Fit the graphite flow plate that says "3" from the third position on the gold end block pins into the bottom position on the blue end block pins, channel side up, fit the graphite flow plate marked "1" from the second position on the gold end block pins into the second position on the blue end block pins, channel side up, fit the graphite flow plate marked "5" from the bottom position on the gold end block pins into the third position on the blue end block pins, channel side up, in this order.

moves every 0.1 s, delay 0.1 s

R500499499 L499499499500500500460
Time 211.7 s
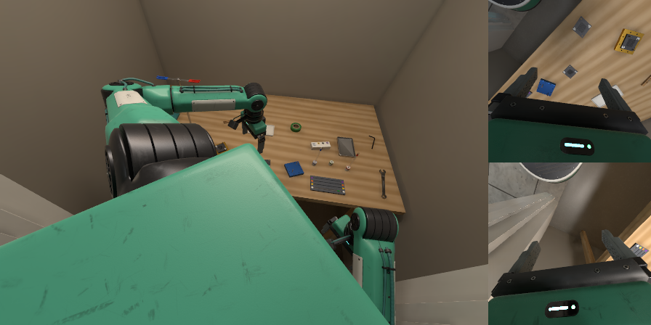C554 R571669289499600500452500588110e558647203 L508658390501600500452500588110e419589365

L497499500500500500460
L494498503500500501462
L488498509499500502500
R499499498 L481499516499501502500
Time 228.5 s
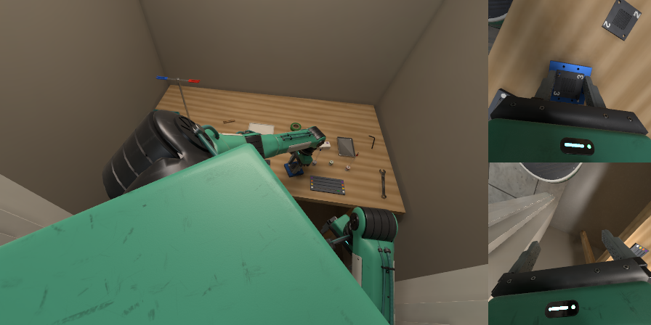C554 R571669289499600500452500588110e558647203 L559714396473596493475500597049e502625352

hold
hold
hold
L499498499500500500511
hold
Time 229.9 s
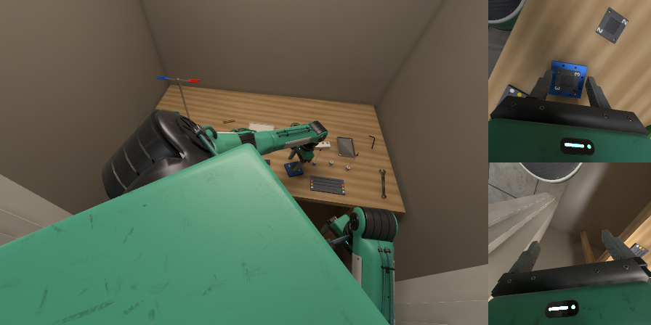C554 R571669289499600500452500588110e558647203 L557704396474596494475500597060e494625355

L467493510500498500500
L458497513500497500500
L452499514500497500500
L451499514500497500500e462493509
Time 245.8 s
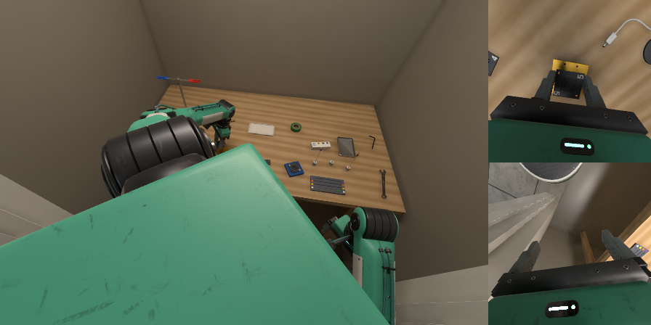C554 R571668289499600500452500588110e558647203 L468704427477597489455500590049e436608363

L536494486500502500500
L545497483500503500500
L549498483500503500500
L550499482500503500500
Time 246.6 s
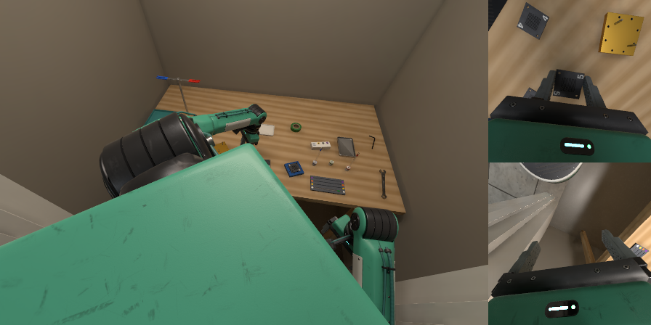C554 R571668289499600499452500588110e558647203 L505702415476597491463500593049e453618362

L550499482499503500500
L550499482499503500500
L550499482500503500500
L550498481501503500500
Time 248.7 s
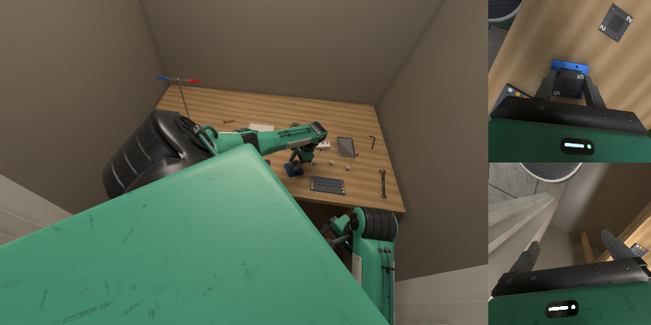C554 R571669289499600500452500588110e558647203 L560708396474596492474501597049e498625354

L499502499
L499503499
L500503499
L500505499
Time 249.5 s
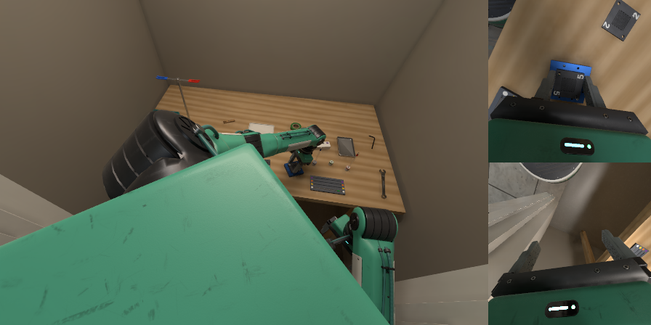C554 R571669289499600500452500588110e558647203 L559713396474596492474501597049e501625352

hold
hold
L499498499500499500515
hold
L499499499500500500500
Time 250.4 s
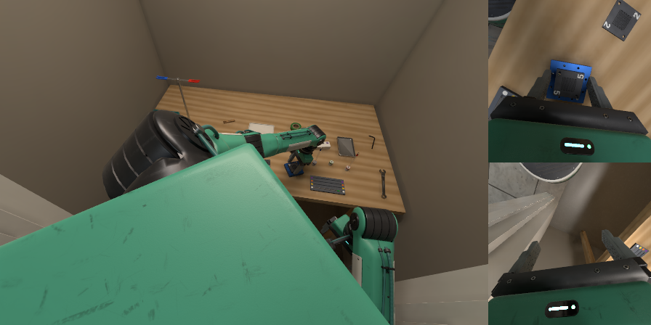C554 R571669289499600500452500588110e558647203 L560711396474596492474501597064e500625353

L499470499
L499463499
L499460498
L500465499e492491511
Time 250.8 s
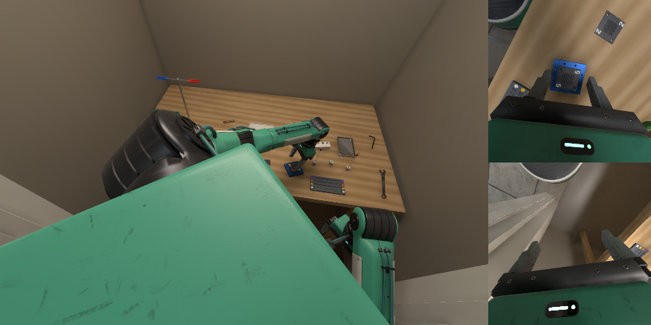C554 R571668289499600500452500588110e558647203 L560697396474596493474501597064e493624357

L500476499
L500486498
hold
hold
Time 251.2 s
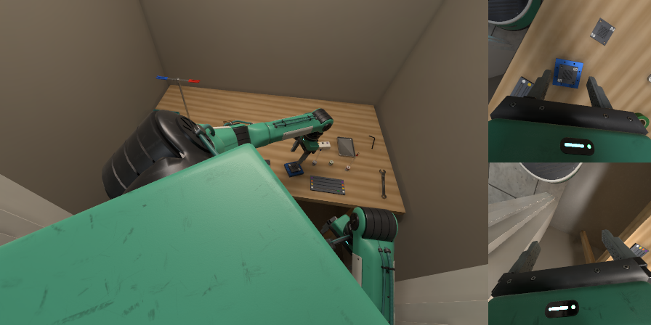C554 R571669289499600500452500588110e558647203 L560690396474596492474501597064e491622359

hold
hold
hold
hold
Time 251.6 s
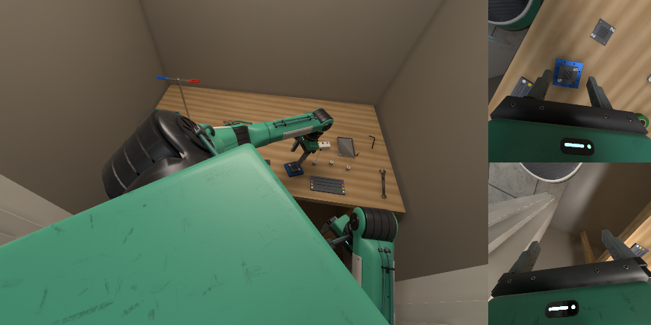C554 R571669289499600500452500588110e558647203 L560690396474596492474501597064e491622359

hold
hold
hold
hold
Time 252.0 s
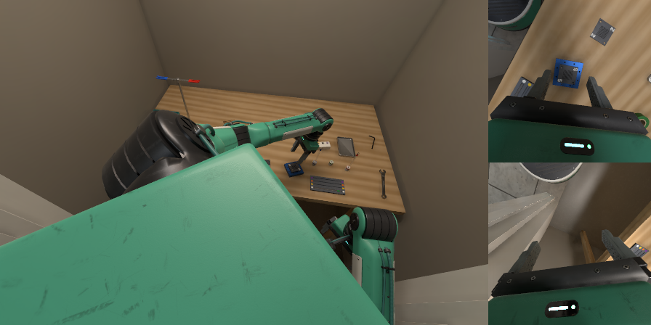C554 R571669289499600500452500588110e558647203 L560690396474596492474501597064e491622359

done
